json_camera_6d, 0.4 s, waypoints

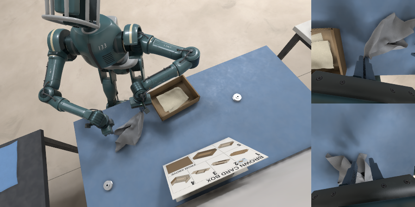R -269 159 988, 10 42 90, -38 -82 42, 32. L -78 34 951, 2 48 88, -98 20 -9, 3. Base. Camera 1776, -11 -42 -90
{"right": {"position": [-0.269, 0.159, 0.988], "rotation": [-0.918, 0.389, -0.073, -0.382, -0.822, 0.423], "gripper": 0.032}, "left": {"position": [-0.078, 0.034, 0.951], "rotation": [0.216, 0.854, -0.473, -0.976, 0.200, -0.085], "gripper": 0.003}, "base": [0.000, 0.000, 0.000]}

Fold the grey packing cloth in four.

{"right": {"position": [-0.266, 0.160, 0.996], "rotation": [-0.918, 0.389, -0.073, -0.382, -0.822, 0.423], "gripper": 0.032}, "left": {"position": [-0.078, 0.034, 0.951], "rotation": [0.216, 0.854, -0.473, -0.976, 0.200, -0.084], "gripper": 0.004}, "base": [0.000, 0.000, 0.000]}
